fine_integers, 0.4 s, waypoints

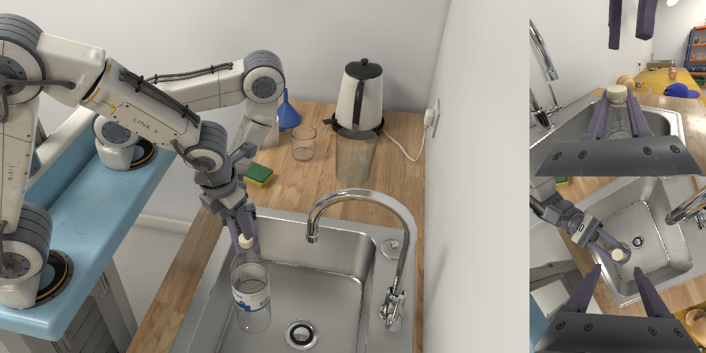R 590 28 1175, 5 25 -97, 85 -51 -8, 61. L 606 43 1084, 47 -88 0, -88 -47 -1, 27. Camera 833 -587 1863, -21 73 -65, 97 25 -3
59038,2840,117493,-25637,-14332,-2526,6090,60639,4257,108362,15567,-9417,15667,2691

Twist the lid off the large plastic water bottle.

59414,4738,113740,-28144,-13708,-190,5690,60404,3346,107051,15607,-9432,15644,0
